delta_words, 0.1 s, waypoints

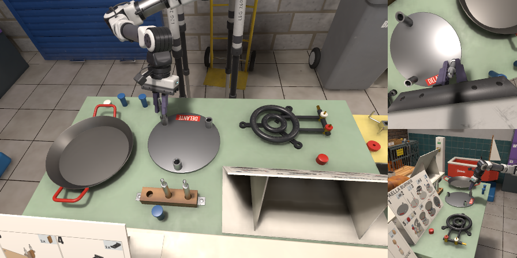R -146 529 497, -12 94 -31, -94 -1 33, 15. Base. Camera 616, -5 79 61, 100 7 0

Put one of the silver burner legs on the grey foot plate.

R down 1 tipaway 0 open 19 B500501500
